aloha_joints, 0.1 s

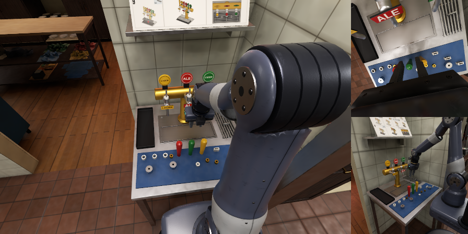R joints 1 20 105 0 42 0, 465 -9 205, 23 -1 -97, -3 -100 0, 33. Torso joints 511. Base. Head -8 47. Camera 19 143 756, 67 -9 -74, -13 -99 0
[0.021, 0.345, 1.834, -0.002, 0.733, 0.006, 0.30, 0.511, 0.000, 0.000, 0.000, -0.132, 0.827]

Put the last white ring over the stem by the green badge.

[0.033, 0.325, 1.981, 0.002, 0.626, -0.001, 0.30, 0.511, 0.000, 0.000, 0.000, -0.132, 0.827]
